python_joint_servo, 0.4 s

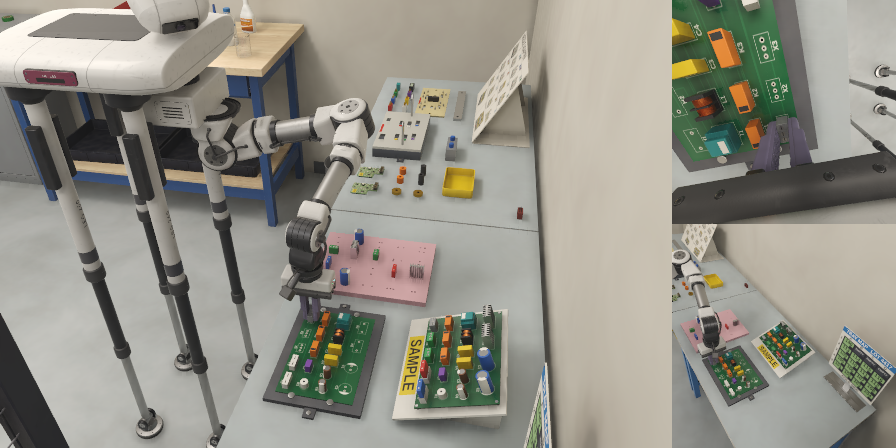R joints -9 105 101 112 80 74 -10, 563 -327 17, 0 0 -100, -100 0 0, 12. Torso joints 630. Base. Camera 885 -1240 952, -22 78 -58, 97 24 -4
arm.servo_j([-0.161, 1.830, 1.766, 1.959, 1.397, 1.296, -0.177])
arm.gripper.move(0.012)
torso.move(0.630)
base.move(0.000, 0.000, 0.000)

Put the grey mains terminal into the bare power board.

arm.servo_j([-0.160, 1.828, 1.770, 1.959, 1.401, 1.294, -0.178])
arm.gripper.move(0.027)
